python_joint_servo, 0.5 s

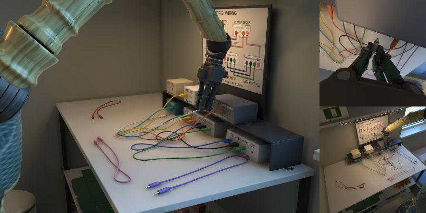R joints 137 15 7 90 -13 -62 26, 776 -278 147, -22 9 -97, -37 -93 -1, 11. Torso joints 561. Camera -192 -1020 464, 68 68 -26, 71 -71 -1
arm.servo_j([2.397, 0.256, 0.129, 1.563, -0.222, -1.078, 0.455])
arm.gripper.move(0.011)
torso.move(0.561)

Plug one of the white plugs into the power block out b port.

arm.servo_j([2.353, 0.252, 0.130, 1.483, -0.222, -1.118, 0.436])
arm.gripper.move(0.000)
